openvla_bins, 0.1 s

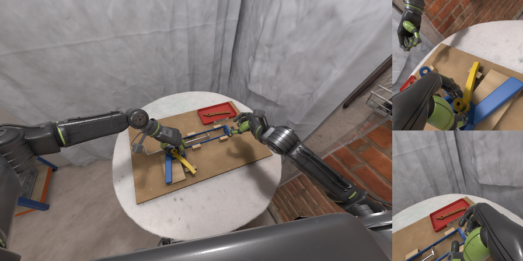R 148 -23 621, -68 16 72, 42 -71 56, 18, tips 17 24 106, 17 70 108, 6 44 74, -10 40 66, -22 39 59. L -94 90 642, 0 61 79, -100 0 0, 32, tips 15 -23 124, 24 -70 126, 6 -70 125, -10 -40 63, -22 -40 55. Base. Head -9 52. Camera 625, 0 -61 -79

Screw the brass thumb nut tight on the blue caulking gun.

128 128 128 128 128 128 50 128 128 128 128 128 128 128 128 128 128 128 128 128 128 128 129 128 128 128 128 127 86 128 128 128 128 128 128 128 128 128 128 128 128 128 128 128 128 128 128 128 128
